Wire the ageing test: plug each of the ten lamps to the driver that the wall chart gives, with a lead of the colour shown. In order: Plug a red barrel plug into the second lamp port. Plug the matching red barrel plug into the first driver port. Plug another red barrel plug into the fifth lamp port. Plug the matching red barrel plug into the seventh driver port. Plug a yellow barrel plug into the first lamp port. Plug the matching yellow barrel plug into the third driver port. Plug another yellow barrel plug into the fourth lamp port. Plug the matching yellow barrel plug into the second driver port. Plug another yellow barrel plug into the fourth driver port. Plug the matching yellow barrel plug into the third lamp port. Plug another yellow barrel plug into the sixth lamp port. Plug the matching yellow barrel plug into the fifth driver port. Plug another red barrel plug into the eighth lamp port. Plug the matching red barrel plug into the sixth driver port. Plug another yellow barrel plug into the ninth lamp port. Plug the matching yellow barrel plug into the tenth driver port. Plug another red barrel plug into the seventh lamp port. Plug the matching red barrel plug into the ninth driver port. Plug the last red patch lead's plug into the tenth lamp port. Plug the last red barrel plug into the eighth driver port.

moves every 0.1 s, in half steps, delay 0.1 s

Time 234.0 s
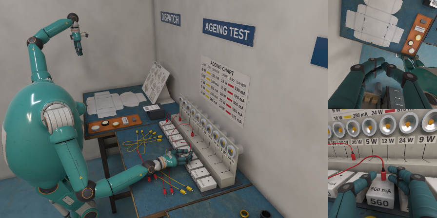C527 R525697494587506550550498413025t500478645i512520646m488520646e410692429 L347593659500600500554500416000t500506645i512497646m488497646e294568617

R459458490482498500500e483482456
R455444497465496499500e502464436
R454440507448492496500e526446427
R457442521434488497500
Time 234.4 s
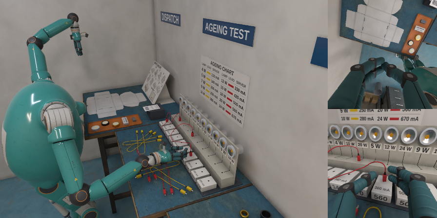C527 R517689493586512549551484415025t500478645i512520646m488520646e407688420 L347593659500600500554500416000t500506645i512497646m488497646e294567617

R462448534426484496500
R464456546424478497500
R468464553424474499500
R469472557426470498500
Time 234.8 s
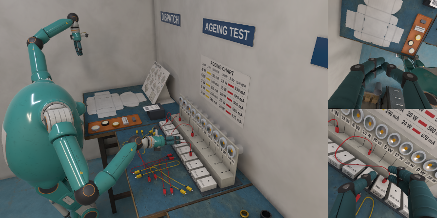C527 R510679497582532548557448436025t500478645i512520646m488520646e424670408 L347593659500600500554500416000t500506645i512497646m488497646e294568617

R471478559429466500500
R471484561429462502500
R474488562431458503500
R474494564436454505500
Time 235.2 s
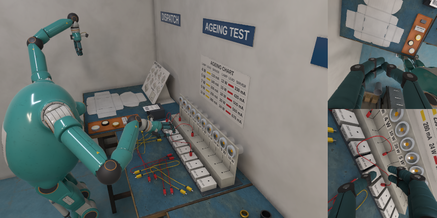C527 R502673511571558541565425494025t500478645i512520646m488520646e447650415 L347593659500600500554500416000t500506645i512497646m488497646e294567617

R474498566438450504500
R477504568440448506500
R477508568445444509500
R476512566447442511500
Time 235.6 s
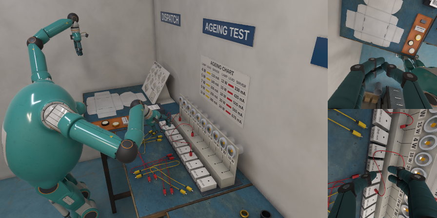C527 R497673523557575533561434545025t500478645i512520646m488520646e460641433 L347593659500600500554500416000t500506645i512497646m488497646e294567617

R478514565451438512500
R480520565456436515500
R480526563458434516500
R481532559461432518500
